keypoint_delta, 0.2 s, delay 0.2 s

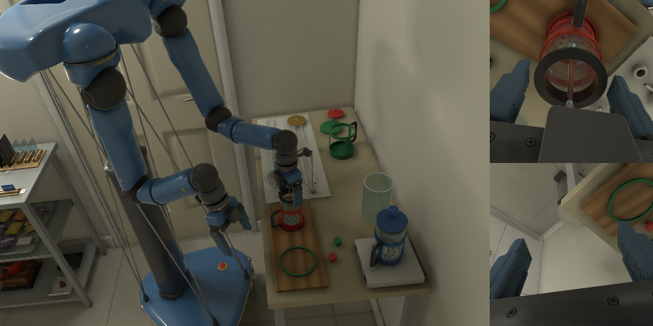R -135 917 783, 26 95 -15, 53 -1 85, 94. L 32 992 1021, 1 100 0, -45 0 89, 88. Base. Camera 1136, -8 63 77, 99 12 0

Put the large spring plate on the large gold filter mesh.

R500500500 L491458528493508474532491500 B500500500
